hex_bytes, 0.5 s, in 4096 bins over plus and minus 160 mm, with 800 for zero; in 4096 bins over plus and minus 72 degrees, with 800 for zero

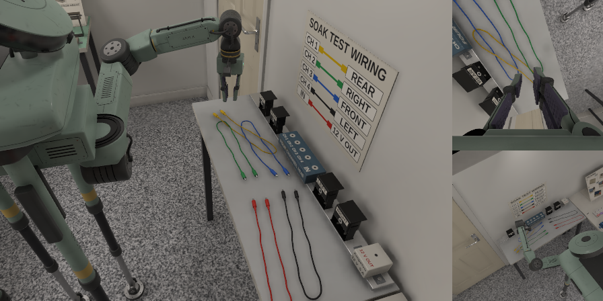R 12 586 962, 0 100 0, -99 0 16, 22. Base. Camera 756, 0 66 75, 100 1 0

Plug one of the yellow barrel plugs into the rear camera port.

33EACD8C07FB807469D21800800800
